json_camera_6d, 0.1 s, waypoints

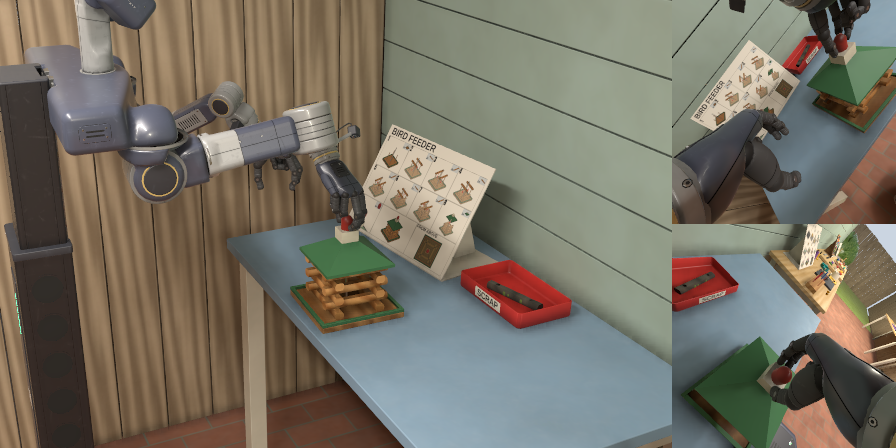R 25 -7 2033, -1 92 40, 62 32 -72, 34, tips 15 22 125, 24 72 126, 6 71 125, -10 41 63, -21 39 57. L -143 -96 2202, -1 92 40, -100 2 -6, 60, tips 15 -9 124, 24 -84 126, 6 -85 126, -10 -40 66, -21 -39 59. Base. Camera 1021, 1 -92 -40
{"right": {"position": [0.025, -0.007, 2.033], "rotation": [0.784, -0.241, 0.572, 0.620, 0.323, -0.715], "gripper": 0.034, "thumb": [0.015, 0.022, 0.125], "index": [0.024, 0.072, 0.126], "middle": [0.006, 0.071, 0.125], "ring": [-0.010, 0.041, 0.063], "little": [-0.021, 0.039, 0.057]}, "left": {"position": [-0.143, -0.096, 2.202], "rotation": [0.065, 0.400, -0.914, -0.998, 0.020, -0.062], "gripper": 0.060, "thumb": [0.015, -0.009, 0.124], "index": [0.024, -0.084, 0.126], "middle": [0.006, -0.085, 0.126], "ring": [-0.010, -0.040, 0.066], "little": [-0.021, -0.039, 0.059]}, "base": [0.000, 0.000, 0.000]}

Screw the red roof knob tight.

{"right": {"position": [0.025, -0.007, 2.032], "rotation": [0.338, -0.371, 0.865, 0.941, 0.146, -0.305], "gripper": 0.034, "thumb": [0.015, 0.022, 0.124], "index": [0.024, 0.071, 0.125], "middle": [0.006, 0.071, 0.125], "ring": [-0.010, 0.041, 0.066], "little": [-0.021, 0.039, 0.059]}, "left": {"position": [-0.143, -0.096, 2.202], "rotation": [0.065, 0.401, -0.914, -0.998, 0.020, -0.062], "gripper": 0.060, "thumb": [0.015, -0.009, 0.124], "index": [0.024, -0.084, 0.126], "middle": [0.006, -0.085, 0.126], "ring": [-0.010, -0.040, 0.066], "little": [-0.021, -0.040, 0.059]}, "base": [0.000, 0.000, 0.000]}
